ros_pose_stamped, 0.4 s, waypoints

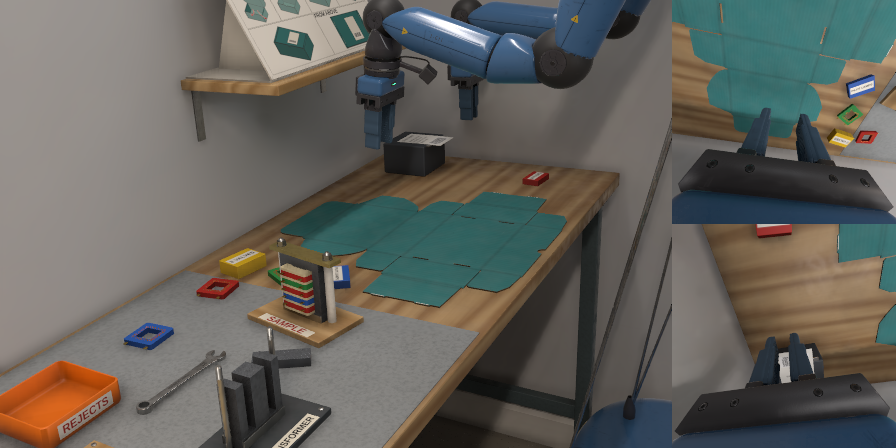R 563 -220 145, 0 0 -100, 0 100 0, 18. L 558 223 202, 10 0 -99, 1 100 0, 37. Base. Camera -156 1501 595, 51 -79 -36, -85 -52 -7
right_pose: {position: {x: 0.5630, y: -0.2197, z: 0.1451}, orientation: {x: 0.000, y: -1.000, z: 0.001, w: 0.001}}
right_gripper: {position: 0.0180}
left_pose: {position: {x: 0.5583, y: 0.2234, z: 0.2015}, orientation: {x: 0.004, y: 0.999, z: -0.001, w: 0.052}}
left_gripper: {position: 0.0368}
base: {forward: 0.0000, left: 0.0000, turn_left: 0.000}

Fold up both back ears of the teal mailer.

right_pose: {position: {x: 0.5263, y: -0.2090, z: 0.0805}, orientation: {x: 0.000, y: -1.000, z: 0.000, w: 0.002}}
right_gripper: {position: 0.0004}
left_pose: {position: {x: 0.5370, y: 0.2202, z: 0.1187}, orientation: {x: 0.004, y: 0.999, z: -0.001, w: 0.033}}
left_gripper: {position: 0.0000}
base: {forward: 0.0002, left: 0.0000, turn_left: 0.000}
